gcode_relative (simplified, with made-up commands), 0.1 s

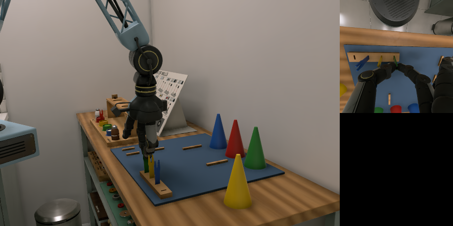R 415 -291 94, 5 10 -99, 49 86 12, 0, tips 0 -12 176, 30 119 162, 0 10 177, -30 118 163. Base. Camera -261 -901 411, 78 59 -22, 60 -80 -4

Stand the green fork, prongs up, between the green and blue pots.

G91 G1 X0.0 Y-0.1 Z2.5 A0.0 B0.0 C0.0 S0.1
M100 (index) 0.0 -3.0 2.1
M100 (ring) 0.0 -3.0 2.2
